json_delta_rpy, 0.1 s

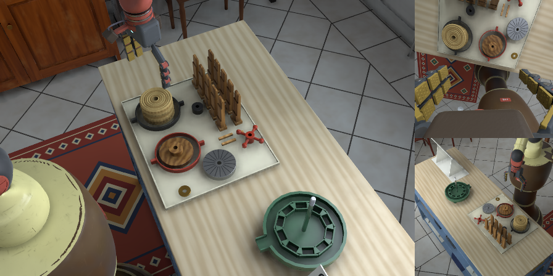R 487 108 351, -1 0 -100, 0 -100 0, 132. Base. Camera 127 -645 1163, 34 48 -81, 78 -62 -5

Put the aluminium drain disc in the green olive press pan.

{"arm": {"position": {"x": 6.1, "y": -11.0, "z": -17.3}, "rotation": {"roll": -0.1, "pitch": 1.2, "yaw": 0.0}, "grip": 0.89}}
